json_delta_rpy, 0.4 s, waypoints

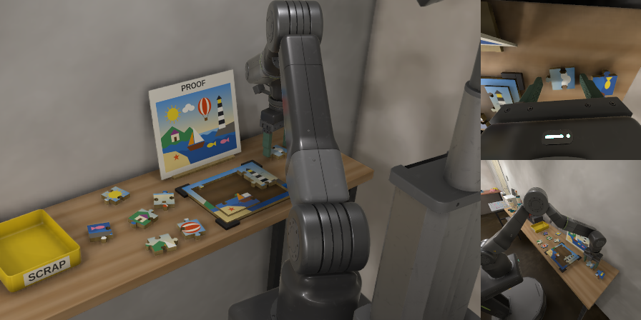R 635 -299 23, 0 0 -100, 29 -96 0, 75. Base. Camera -574 586 822, 73 -47 -49, -51 -86 5

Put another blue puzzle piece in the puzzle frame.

{"arm": {"position": {"x": 0.5, "y": 0.2, "z": -3.0}}, "base": {"forward": 0.1, "left": 0.0, "turn_left": 0.0}}
